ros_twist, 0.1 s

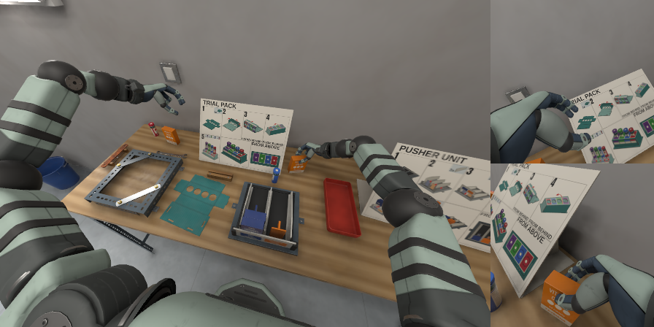R 682 -105 89, -16 50 -85, 95 32 1, 24, tips 13 18 105, 20 54 105, 5 55 105, -8 34 54. L 582 364 338, 21 -54 -82, -98 -6 -21, 39, tips 12 -14 105, 20 -65 105, 5 -66 105, -8 -34 55. Base. Camera 130 20 635, 64 15 -75, 23 -97 0

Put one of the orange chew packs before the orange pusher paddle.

right_twist: {linear: {x: 0.000, y: 0.000, z: 0.000}, angular: {x: 0.00, y: 0.00, z: 0.00}}
right_gripper: {position: 0.008}
right_thumb: {thumb_x: 0.000, thumb_y: 0.000, thumb_z: 0.000}
right_index: {index_x: -0.003, index_y: -0.011, index_z: -0.003}
right_middle: {middle_x: 0.000, middle_y: 0.000, middle_z: 0.000}
right_ring: {ring_x: 0.000, ring_y: 0.000, ring_z: 0.000}
left_twist: {linear: {x: 0.000, y: 0.000, z: 0.000}, angular: {x: 0.00, y: 0.00, z: 0.00}}
left_gripper: {position: 0.039}
left_thumb: {thumb_x: 0.000, thumb_y: 0.000, thumb_z: 0.000}
left_index: {index_x: 0.000, index_y: 0.000, index_z: 0.000}
left_middle: {middle_x: 0.000, middle_y: 0.000, middle_z: 0.000}
left_ring: {ring_x: 0.000, ring_y: 0.000, ring_z: 0.000}
cmd_vel: {linear: {x: 0.000, y: 0.000}, angular: {z: 0.00}}
